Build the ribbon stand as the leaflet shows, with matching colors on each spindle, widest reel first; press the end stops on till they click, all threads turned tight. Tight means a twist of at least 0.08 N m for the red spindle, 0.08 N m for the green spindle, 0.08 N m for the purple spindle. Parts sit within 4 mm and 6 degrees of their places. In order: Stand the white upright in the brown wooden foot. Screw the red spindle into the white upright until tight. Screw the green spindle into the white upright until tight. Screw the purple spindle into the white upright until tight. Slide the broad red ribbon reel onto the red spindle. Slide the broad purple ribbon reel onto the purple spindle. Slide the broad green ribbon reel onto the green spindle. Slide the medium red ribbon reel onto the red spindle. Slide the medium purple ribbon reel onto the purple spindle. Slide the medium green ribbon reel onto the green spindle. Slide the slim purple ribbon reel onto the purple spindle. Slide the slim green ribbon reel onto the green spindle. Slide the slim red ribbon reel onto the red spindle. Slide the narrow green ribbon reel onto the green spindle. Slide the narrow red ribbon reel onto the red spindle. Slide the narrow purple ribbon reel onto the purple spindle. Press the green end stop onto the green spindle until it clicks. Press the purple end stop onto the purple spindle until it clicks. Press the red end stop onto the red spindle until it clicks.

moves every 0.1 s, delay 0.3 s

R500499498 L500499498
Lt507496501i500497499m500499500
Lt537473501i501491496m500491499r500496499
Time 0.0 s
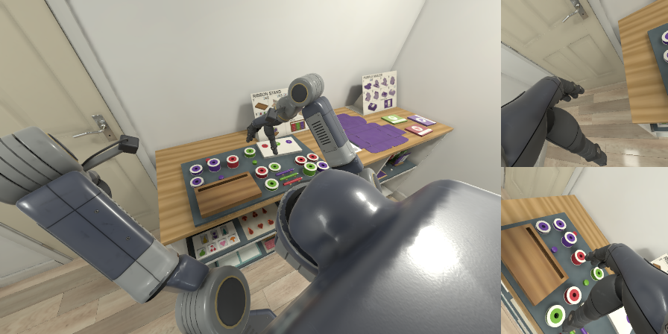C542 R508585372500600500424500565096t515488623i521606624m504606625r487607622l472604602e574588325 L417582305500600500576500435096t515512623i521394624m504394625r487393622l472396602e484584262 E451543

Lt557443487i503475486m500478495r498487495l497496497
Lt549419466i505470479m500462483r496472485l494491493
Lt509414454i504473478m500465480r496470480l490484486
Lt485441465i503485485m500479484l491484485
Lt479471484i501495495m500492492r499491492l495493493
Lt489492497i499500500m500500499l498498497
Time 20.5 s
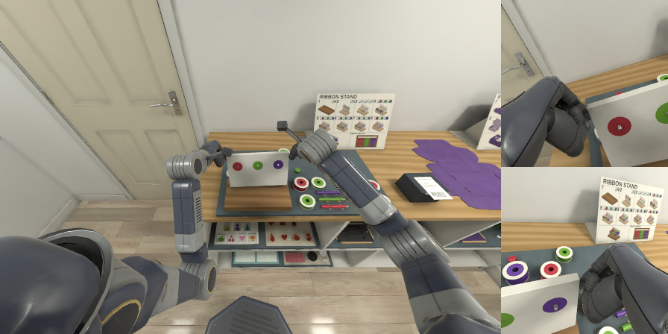C545 R536607369472591529557492581000t521544580i517547624m506543575r490540566l478538560e588597283 L473609368532588535517531407000t521456580i517449626m506456574r490460566l478461560e462631273 E514545

R488501499 L510502499
L510501500i501507497
R487499500i504482492 L510501500499502499500
R488499502 L510501503i501507497
R488499503 L510501503
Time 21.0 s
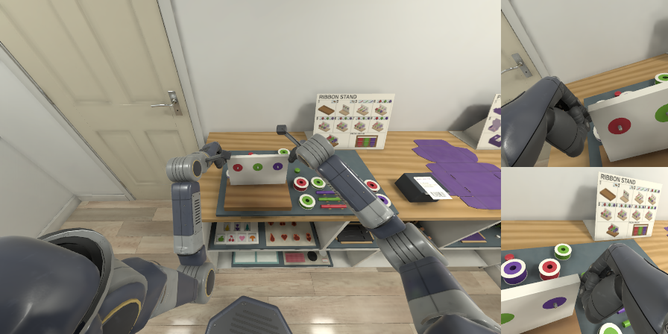C545 R537608369472591530558492581000t521544580i517548624m506543575r490540566l478538560e587598283 L473610369533587536516532407000t521456580i518455624m506456574r490460566l478461560e462631273 E514545

R487499500i504483492 L510500499
R487499494 L510500494
R487500489e501500499 L510500490i501505497
R487500486 L509501487
R486501485 L508502485i501504498
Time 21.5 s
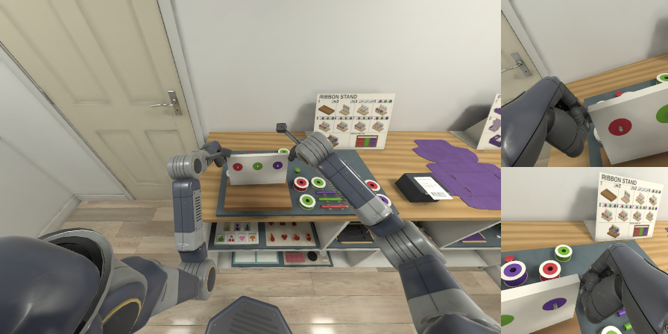C545 R537608370472591529558492581000t521544580i517548625m506543575r490540566l478538560e587597283 L473610369533587535516532407000t521457581i518456623m506456574r490460566l478461560e462631274 E514545

R485502486500497501500 L508503485
R485503487 L507504487i501503498
R485502490 L507504491i501502499
Ri504480491 L508503495i500501499
R487501497 Li500500499
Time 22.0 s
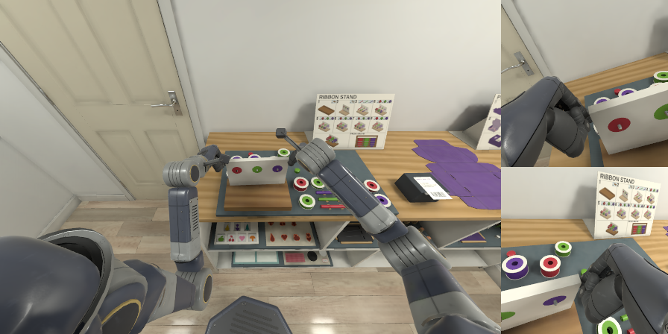C545 R536608365472591530558491581000t521544580i517549625m506543575r490540566l478538560e588599282 L472610364533587536516532407000t521457581i518456623m506456574r490460566l478461560e460632270 E514545

Li500499500
Li500499500
R487499497 L509501498i500498500
R486495497i504482492 L509497498i500497500
R487491498i504483492 L509492498i500497500
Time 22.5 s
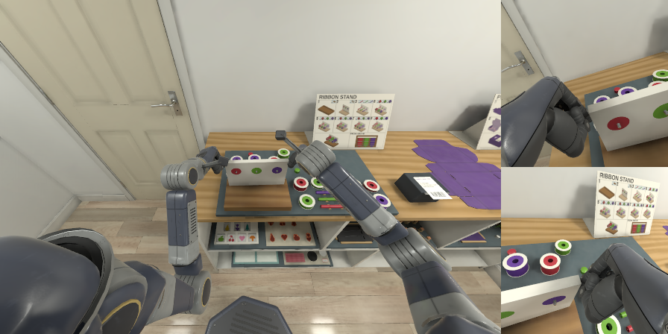C545 R535609363472591530558491581000t521544580i517548624m506543575r490540566l478538560e588600281 L472610362533587536516532407000t521457580i518454624m506456574r490460566l478461560e459633268 E514545

R488488498 L510488498i500496500
R489489497 L511487497
R489492496 L511490497
R489495497 L510493498
hold
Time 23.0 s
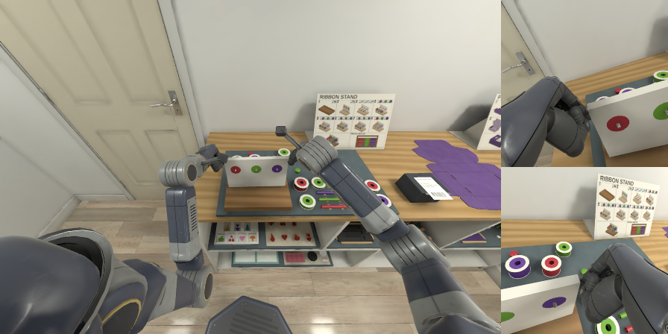C545 R535605363472591529558492581000t521544580i517547624m506543575r490540566l478538560e588598282 L472607362533588535516531406000t521456580i517448626m506456574r490460566l478461560e461632272 E514545

hold
hold
R490500499i504483492 L511500498501502499500i500501499
R490502500 L511503499
R491503500500497501500 L512503500i501502499
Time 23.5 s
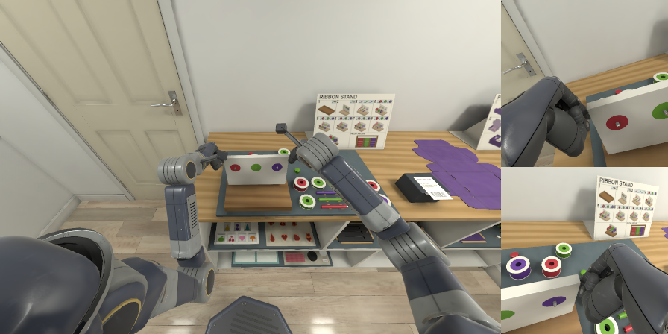C545 R535604363472591529558492581000t521544580i517547624m506543575r490540566l478538560e588597283 L472606362533588535516531406000t521456580i516448626m506456574r490460566l478461560e462631273 E514545

R492503501 L513502500
R493503501i504484492 L514501501
R494503500 L515501501
R493502500 L514501500
R491503499 L512501499i501502499
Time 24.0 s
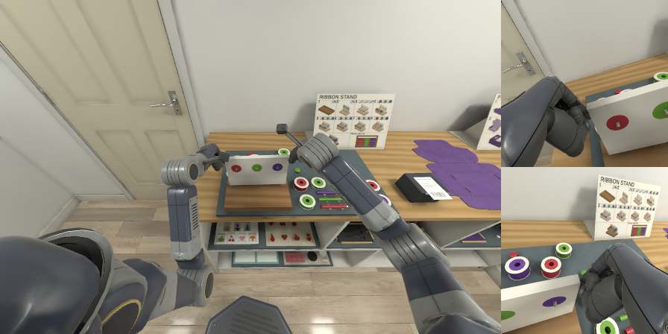C545 R536605364471591529557492582000t521544580i517548625m506543575r490540566l478538560e588598282 L473608363533588535517531407000t521456580i517449625m506456574r490460566l478461560e461632271 E514545

R490504498i503484493 L511502498
R490505496e500501499 L511504496
R490504487e502503496 L511503487
R490502478i504480491e503507493 L510502478
R489501477 L509502478i500500499
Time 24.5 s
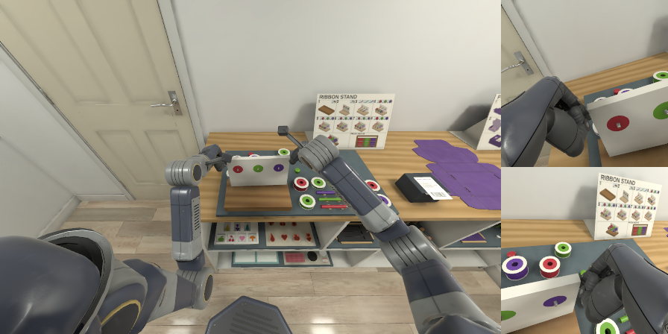C545 R537607365471591529557492582000t521544580i517550625m506543575r490540566l478538560e589599281 L474610364533587536517532407000t521456580i517450625m506456574r490460566l478461560e461632269 E514545

R489501482i504479491 L509502482
R489502487 L509502487
R489502490 L510501490
Li500500499
R488501499i504483492 L510500499
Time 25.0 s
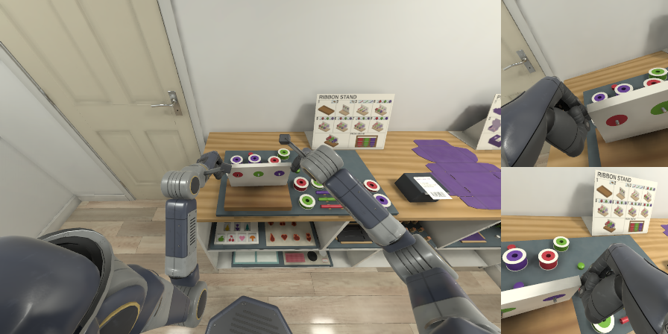C545 R537608357471591529557492582000t521544580i517548624m506543575r490540566l478538560e591601278 L474610356533587536517532407000t521456580i517450625m506456574r490460566l478461560e458634263 E514545

R488500504 L509500504
R487500507 L509500508
R486501509 L508501510
R485501510 L507502511
R485502509i504483492 L507503510
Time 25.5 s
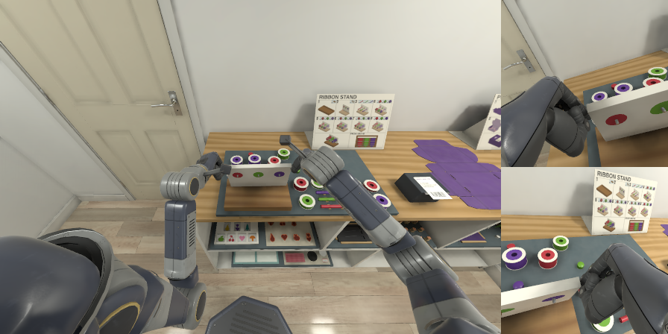C545 R537608358472591529557492582000t521544580i517547624m506543575r490540566l478538560e591602278 L474610357533587536517532407000t521456580i517449625m506456574r490460566l478461560e458634263 E514545

R485502507 L507504507
R486501504i504484492 L507504503
hold
R487500498
Li501502499
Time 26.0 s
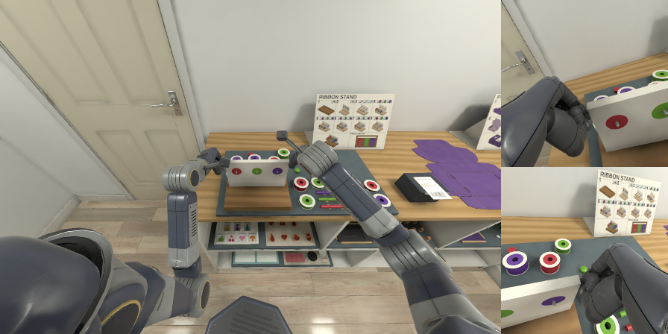C545 R536609363471591529557492582000t521544580i517547624m506543575r490540566l478538560e589600281 L472610362533587536517532407000t521456580i517449625m506456574r490460566l478461560e459633267 E514545

hold
R488497498 L510499498
R488493498i504483492e499494505 L510496498
R489490498 L510492499
R489490497 L510489498
R489492496i504481491 L510490497
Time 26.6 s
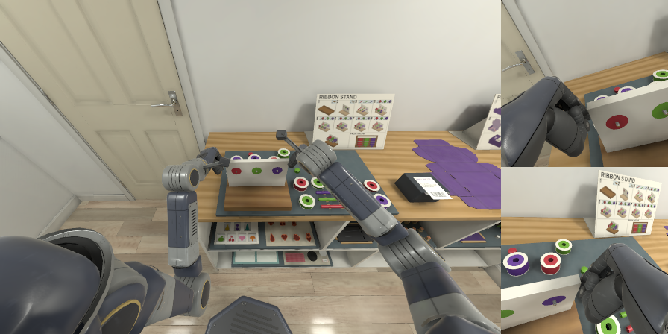C545 R536608363471591529557492582000t521544580i517548624m506543575r490540566l478538560e588600281 L472610362533587536517532407000t521456580i517449625m506456574r490460566l478461560e459633268 E514545

R489494497 L510493497
Ri504481491
L511497498
hold
Li500500499
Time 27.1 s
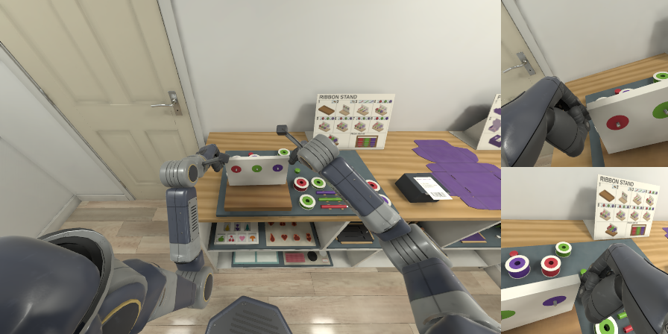C545 R536604363472591529557492582000t521544580i517548625m506543575r490540566l478538560e589597282 L472607362533588536517532407000t521456580i517450625m506456574r490460566l478461560e461632271 E514545

hold
R490500499501497501500 L511499498500502499500
R490502501 L511501500
R491503502500497501500 L512501501501502499500
R492503502 L513501501
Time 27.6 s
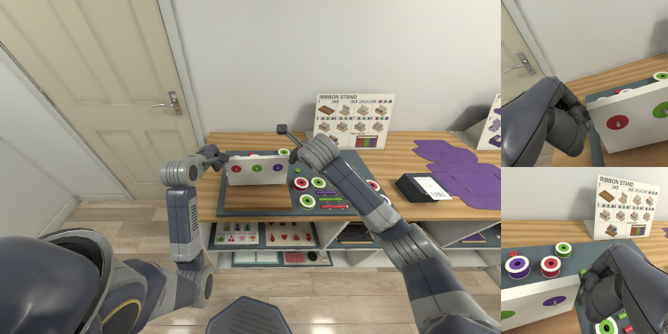C545 R536604363471591529557492582000t521544580i517548625m506543575r490540566l478538560e589597282 L472607362533588535517531407000t521456580i517450625m506456574r490460566l478461560e461632271 E514545

R492502501 L513501501
R491503499 L512501500
R490504498 L511503499
R490505496 L511504496
R490504488 L511502488
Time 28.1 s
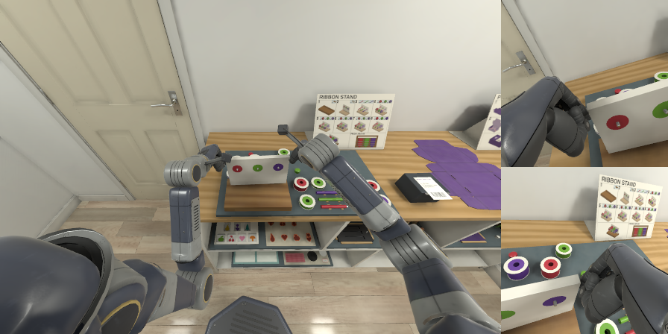C545 R537606365471591529556492582000t521544580i517548625m506543575r490540566l478538560e589598282 L473609363532588536518532407000t521456580i517450625m506456574r490460566l478461560e461632270 E514545

R489502480 L511501480
R489501479e503505494 L510501479
R489501482 L510501483i501500499
R489501486 L510501487
R489501490 L510500490
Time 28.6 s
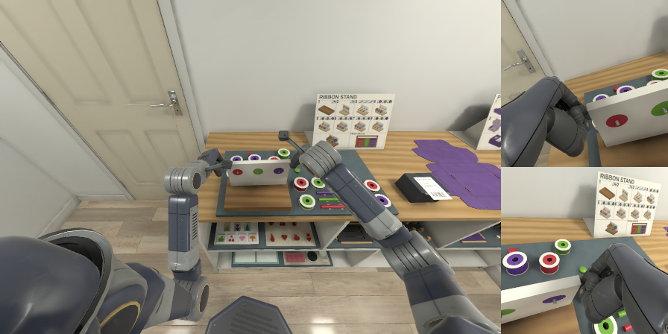C545 R537608360471591529556491582000t521544580i517548625m506543575r490540566l478538560e590601279 L474611358532587536518532407000t521456580i517449625m506456574r490460566l478461560e458634264 E514545

hold
R489500498 L510499498i501502499
R489500503 L510499503
R488500507 L509499508i501503499
R487501509 L508500510
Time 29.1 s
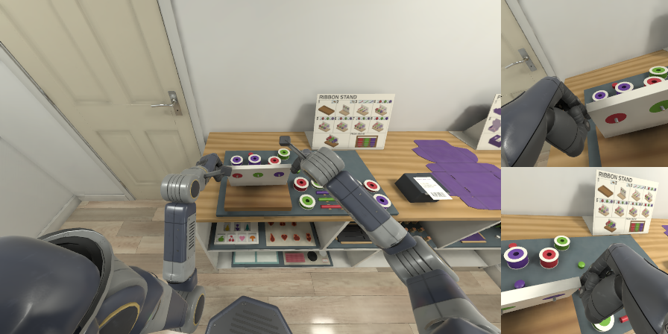C545 R537608356471591529556492582000t521544580i517548625m506543575r490540566l478538560e591602277 L474611355532587536518532407000t521456580i516448626m506456574r490460566l478461560e457634261 E514545

R486502510 L507501511
R485501509 L506502509i501502499
R485501507 L506503507
R486501503i504481491 L507503504
hold
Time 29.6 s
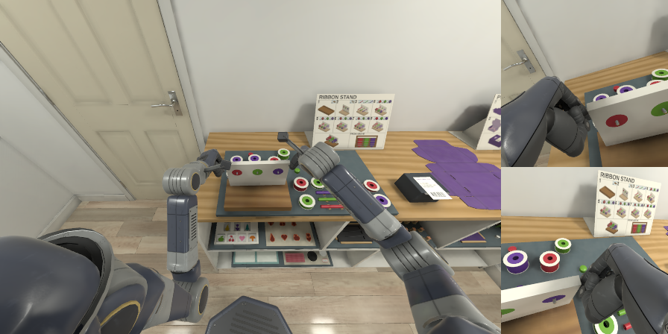C545 R536609362471591529556492582000t521544580i517548625m506543575r490540566l478538560e589601279 L473611360533587537518532407000t521456580i517450625m506456574r490460566l478461560e458633265 E514545

R487501498
hold
Li501500500
R487497498 L509499498i500499500
R487493498 L509495498
R488490498 L509490499
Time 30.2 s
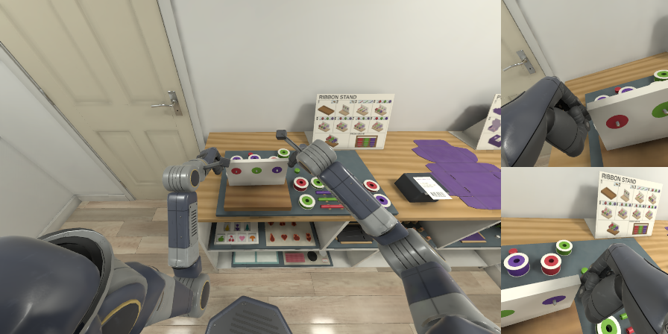C545 R536609364471591529556492582000t521544580i517548625m506543575r490540566l478538560e588600281 L472611362533587537518532407000t521456580i517450625m506456574r490460566l478461560e459633267 E514545

R489488497e499491507 L510487498
R489490497 L511489497
R490494497 L511492497
R489497497
hold
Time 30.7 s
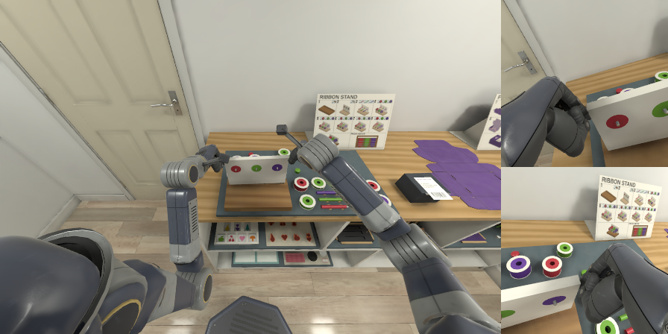C545 R535604363471591529556492582000t521544580i517547624m506543575r490540566l478538560e589598282 L472607362532587536518532407000t521456580i517449625m506456574r490460566l478461560e461632270 E514545

hold
R490503498 L512501499
R491506499i504482492 L513504499
R492506500 L513504500500502499500
R492504501501497501500 L514502501
